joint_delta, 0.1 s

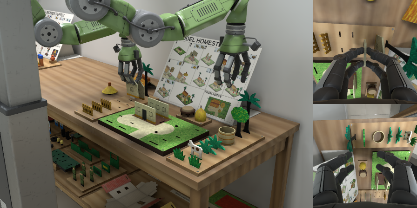R joints 22 -11 61 60 55 -141 -147, 472 -353 188, 0 0 -100, -100 0 0, 58, tips 18 -37 147, 18 36 147, -18 36 147, -18 -36 147. L joints -16 -20 41 80 137 121 -24, 430 105 90, 7 0 -100, 100 3 7, 0, tips 18 8 146, 18 -7 146, -18 -8 146, -18 7 145. Torso joints 842. Base. Camera -484 -1012 535, 64 68 -35, 73 -69 0

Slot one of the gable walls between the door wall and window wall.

R500500500500500500500501t500500500i500500500m500500500r500500500 L448499515513464551591500t500475485i500535476m500534477r500466478 B500500500
